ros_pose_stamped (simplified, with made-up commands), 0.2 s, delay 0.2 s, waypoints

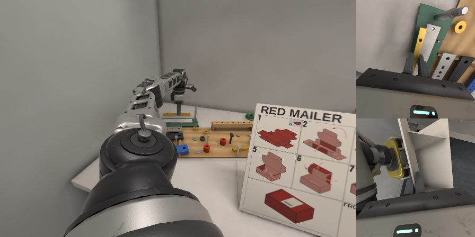R 242 -110 174, -46 35 -82, 87 0 -49, 3. L 264 747 66, 0 0 -100, -28 -96 0, 12. Base. Head 74 29. Camera 66 88 405, 25 84 -48, 96 -28 0
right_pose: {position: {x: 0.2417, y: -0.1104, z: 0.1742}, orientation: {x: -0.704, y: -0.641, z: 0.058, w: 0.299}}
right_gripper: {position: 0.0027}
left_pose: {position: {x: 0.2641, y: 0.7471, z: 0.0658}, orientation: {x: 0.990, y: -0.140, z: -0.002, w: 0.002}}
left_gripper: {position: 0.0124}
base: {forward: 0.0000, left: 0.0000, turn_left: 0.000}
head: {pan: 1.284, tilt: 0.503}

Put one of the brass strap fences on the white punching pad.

right_pose: {position: {x: 0.2417, y: -0.1106, z: 0.1758}, orientation: {x: -0.699, y: -0.645, z: 0.063, w: 0.300}}
right_gripper: {position: 0.0000}
left_pose: {position: {x: 0.2640, y: 0.7459, z: 0.0559}, orientation: {x: 0.990, y: -0.138, z: -0.002, w: -0.002}}
left_gripper: {position: 0.0004}
